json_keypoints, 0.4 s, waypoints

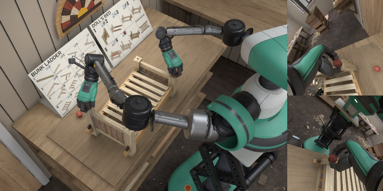R 442 8 213, 0 1 -100, -100 4 0, 27, tips 15 23 125, 24 65 126, 6 66 125, -10 41 66, -21 39 59. L 516 479 277, 1 0 -100, 48 -88 0, 28, tips 15 -21 124, 24 -64 126, 6 -65 125, -10 -41 66, -22 -39 60. Base. Camera -172 722 1320, 44 -37 -82, -64 -77 0
{"right": {"points": [442.1, 7.6, 333.3, 466.0, 7.4, 213.4, 418.6, 9.0, 213.3], "thumb": [14.9, 22.9, 124.5], "index": [24.0, 64.7, 125.6], "middle": [6.1, 65.9, 125.3], "ring": [-9.6, 40.6, 66.0], "little": [-21.3, 38.7, 59.2]}, "left": {"points": [515.5, 479.2, 397.1, 527.7, 457.8, 277.3, 504.5, 500.1, 277.0], "thumb": [14.9, -21.3, 124.1], "index": [24.0, -63.9, 125.6], "middle": [6.3, -65.1, 125.1], "ring": [-9.7, -40.7, 65.8], "little": [-21.5, -38.8, 59.7]}, "base": [0.0, 0.0, 0.000]}

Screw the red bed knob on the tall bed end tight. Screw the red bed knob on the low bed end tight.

{"right": {"points": [442.2, 8.2, 332.0, 456.9, 5.0, 212.0, 427.7, 12.2, 212.0], "thumb": [16.9, 44.9, 118.5], "index": [22.0, 51.3, 121.7], "middle": [6.2, 57.3, 121.9], "ring": [-9.5, 40.6, 60.9], "little": [-20.3, 39.5, 55.5]}, "left": {"points": [517.0, 479.0, 395.5, 521.8, 464.0, 275.6, 513.0, 493.1, 275.4], "thumb": [16.3, -39.2, 120.3], "index": [22.4, -54.6, 122.4], "middle": [5.9, -56.5, 122.1], "ring": [-9.7, -40.7, 60.9], "little": [-20.2, -39.2, 55.8]}, "base": [0.2, 0.1, 0.000]}
